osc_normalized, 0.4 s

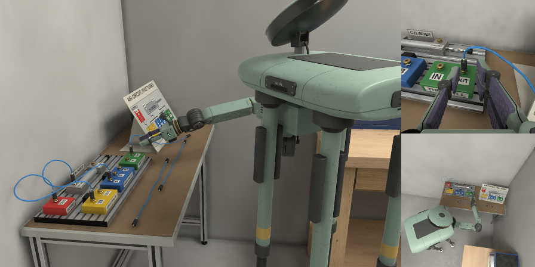R 724 335 909, 39 83 -39, 91 -41 3, 28. Base. Camera -723 735 1462, 86 -40 -33, -43 -90 -2

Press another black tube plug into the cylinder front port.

[0.021, -0.096, 0.045, -0.110, -0.004, 0.057, 0.40, 0.000, 0.000, 0.000]
